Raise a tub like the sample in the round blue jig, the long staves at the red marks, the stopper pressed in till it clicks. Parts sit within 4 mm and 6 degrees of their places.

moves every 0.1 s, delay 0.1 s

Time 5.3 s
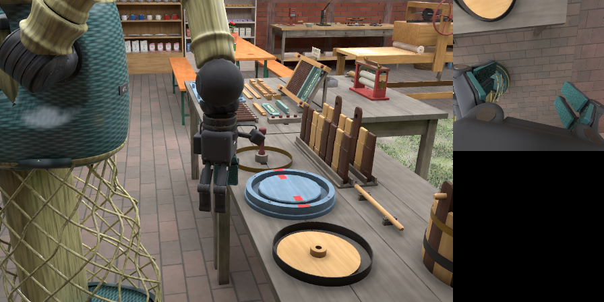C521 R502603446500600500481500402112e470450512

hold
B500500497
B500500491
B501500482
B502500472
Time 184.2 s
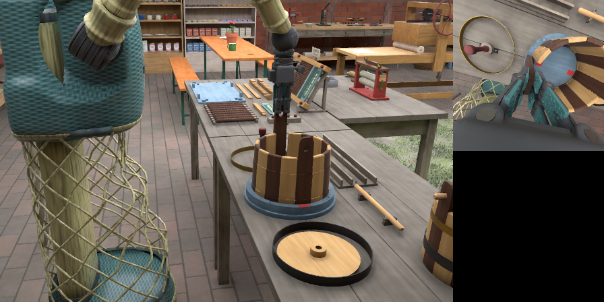C521 R551601609501600500519500402011e486454563

R502501490
R501501494
R501503497
R500506499
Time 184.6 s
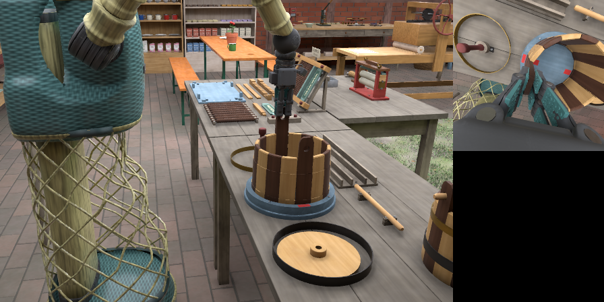C521 R552602605501600500519500402011e486454560

R500509501e506505501
R499510502e507506502
R499510501
R500509501
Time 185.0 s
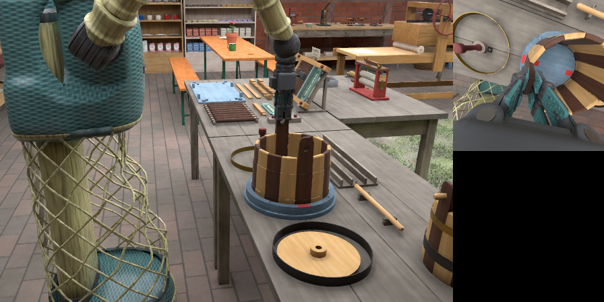C521 R552607605501600500519500402011e488456560

R500507501
R500505500
hold
hold
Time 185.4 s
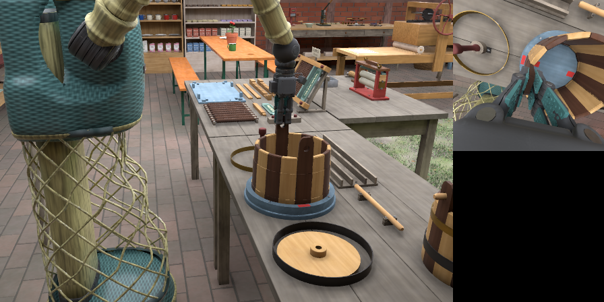C521 R552610605501600500519500402011e490458562

hold
R499500501500501500519
hold
hold
R500500500
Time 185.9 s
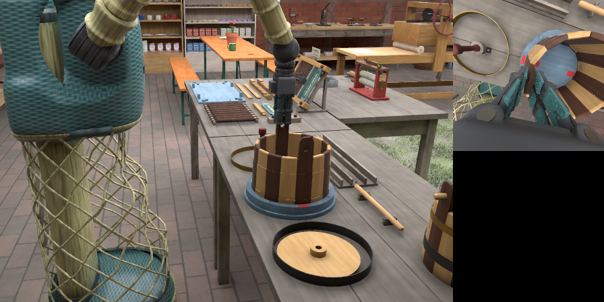C521 R552610606501600500518500402025e490458562

hold
hold
hold
hold
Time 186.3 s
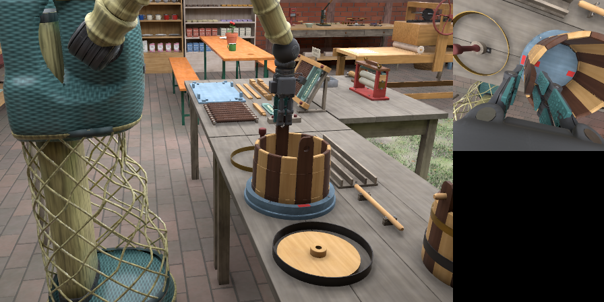C521 R552610605501600500518500402030e490458562

hold
hold
hold
hold
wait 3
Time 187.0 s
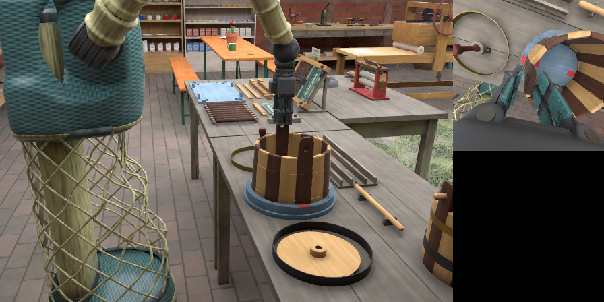C521 R552610605501600500518500402030e490458562

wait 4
R500499500
R500497500
R500493500
R500488501
R499483500
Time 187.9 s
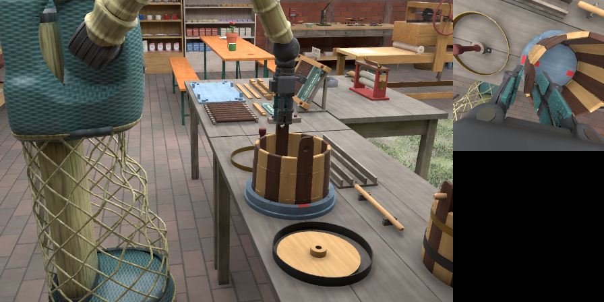C521 R552608605501600500518500402030e489457561

R500480498500498500500
R501480487500493500500
R502482474500488501500e486501464
R503488462500484501500e486508454
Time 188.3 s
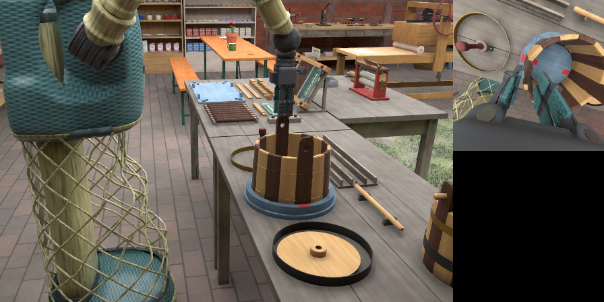C521 R552600603501600500523500403030e484454556

R504494453500481500500e486513450
R505498447499479500500e484516447
R505499443499477500532
R505500440500477500500
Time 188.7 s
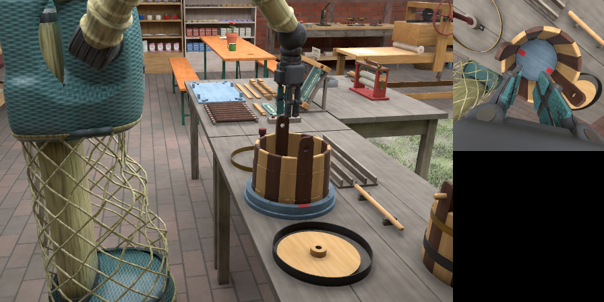C521 R554597583501600500549500413030e477459535

R505501437500477500500e478524448
R505503437499477500500e478527451
R506506438499477500500e480528456
R507512440499478500500e484530461
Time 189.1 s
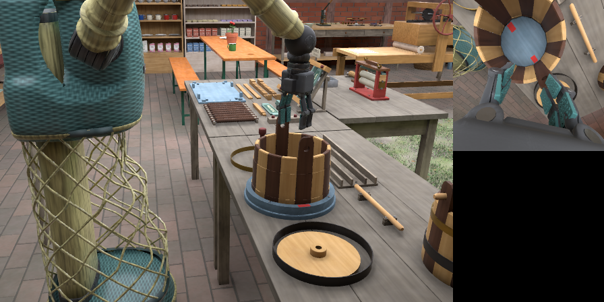C521 R555597556500600501576500435062e467470511

R508518442499478500500e488532466
R508525444499478500500e491534470
R509531447499479499500e496535475
R509536450499480499500e500535479
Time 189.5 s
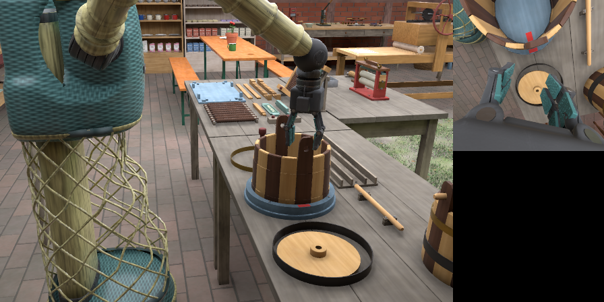C521 R558605530500600501593500464062e461485495

R510539453499481500500e503535483
R510541455499481500500e505535486
R509543457499482499500e507534489
R508543462499484499500e510532493
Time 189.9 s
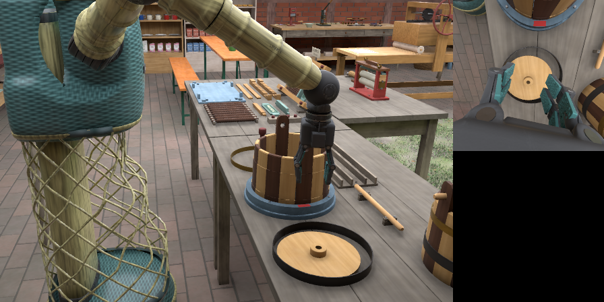C521 R562622508500600500600500493062e461501487

R507542468499486499500
R506538476500489499500
R504534484500493499500
R503525493499496499500
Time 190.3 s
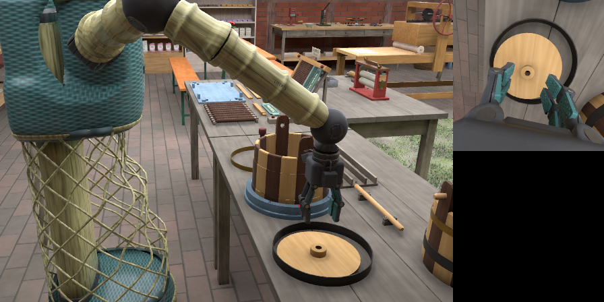C521 R564640493500600501599500515062e466514484

R501517499
R500509503
R499504503
hold
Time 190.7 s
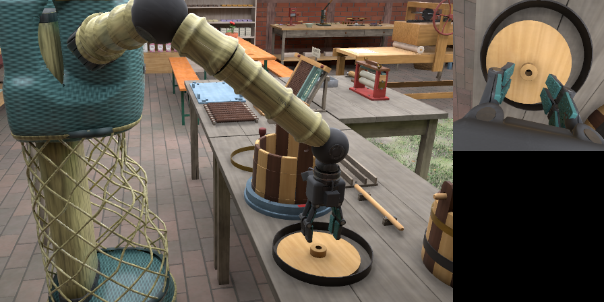C521 R565649490500600500598500519062e469518486

R500499503
hold
hold
hold
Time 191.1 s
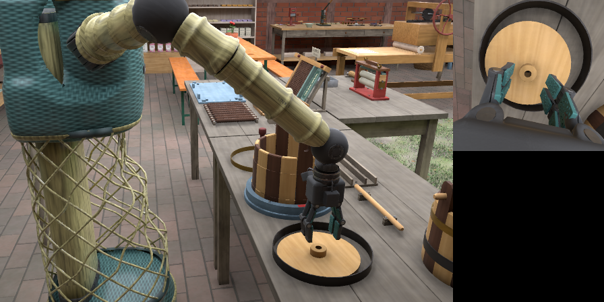C521 R565650491500600500598500518062e470517486

R499500500
hold
hold
R500502498
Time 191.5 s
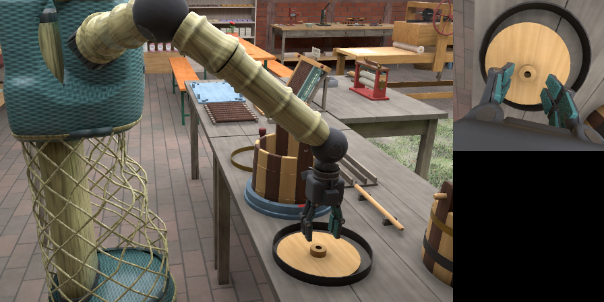C521 R565649491500600499598500518062e470518486

hold
R499501499
hold
hold
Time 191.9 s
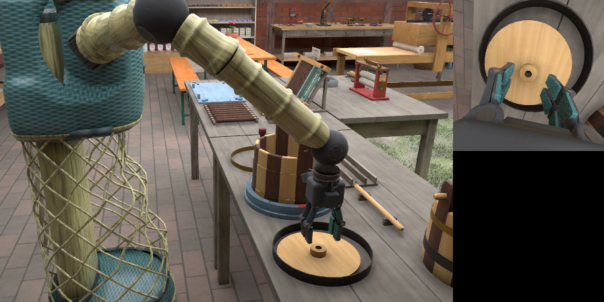C521 R565650490500600500598500518062e470519486

hold
R499508503e502508499
R499517502
R499522501
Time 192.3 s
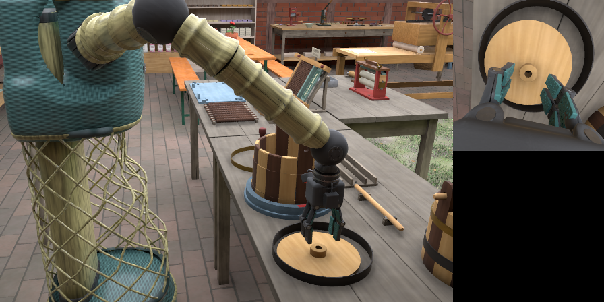C521 R565651491500600500598500518062e470519486

R500520501
R499515500
R499509500
R500504500
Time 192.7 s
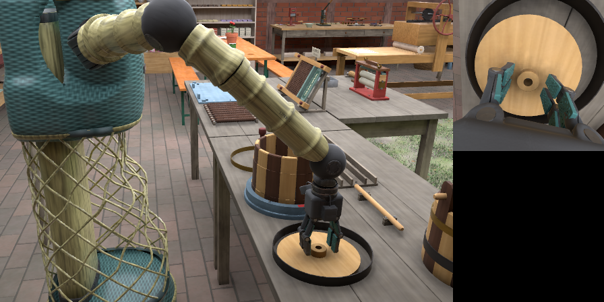C521 R565660491500600500598500518062e474523487

hold
hold
R499499501500500500460
R499498501500500500460
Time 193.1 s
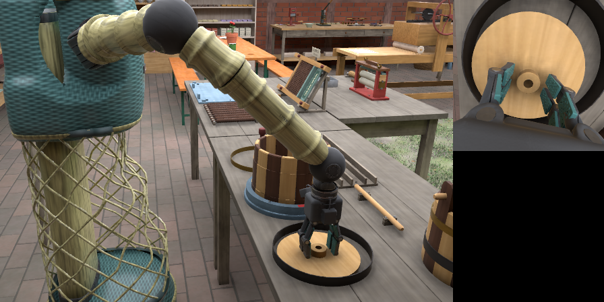C521 R565661491500600500598500518062e474524487

R500498501500500500460
R500499501500500500460
R499500501500500500490
R499500501500500500490
